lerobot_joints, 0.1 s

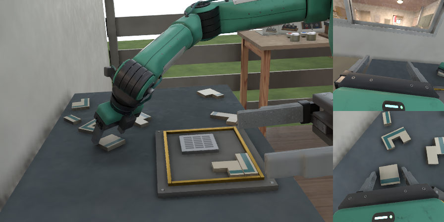R joints 83 6 -100 69 -127 90 111, 733 -36 31, 43 -40 -81, -68 -74 0, 75. L joints -13 29 43 142 -133 55 -1, 460 475 256, 100 4 -7, 4 -100 -7, 110. Torso joints 590. Base. Camera 539 797 414, 4 -93 -36, -100 -3 -5
{"right_j1.pos": 83.3, "right_j2.pos": 5.8, "right_j3.pos": -100.0, "right_j4.pos": 69.1, "right_j5.pos": -126.7, "right_j6.pos": 89.5, "right_j7.pos": 110.7, "right_grip.pos": 68, "left_j1.pos": -13.3, "left_j2.pos": 29.3, "left_j3.pos": 43.5, "left_j4.pos": 142.4, "left_j5.pos": -133.1, "left_j6.pos": 54.5, "left_j7.pos": -0.6, "left_grip.pos": 100, "t1.pos": 589.8, "forward.pos": 0.0, "left.pos": 0.0, "turn_left.pos": 0.0}

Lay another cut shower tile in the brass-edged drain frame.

{"right_j1.pos": 82.3, "right_j2.pos": 5.5, "right_j3.pos": -100.4, "right_j4.pos": 68.6, "right_j5.pos": -127.3, "right_j6.pos": 88.7, "right_j7.pos": 111.1, "right_grip.pos": 68, "left_j1.pos": -13.3, "left_j2.pos": 29.3, "left_j3.pos": 43.5, "left_j4.pos": 142.4, "left_j5.pos": -133.1, "left_j6.pos": 54.5, "left_j7.pos": -0.6, "left_grip.pos": 100, "t1.pos": 589.8, "forward.pos": 0.0, "left.pos": 0.2, "turn_left.pos": 0.0}
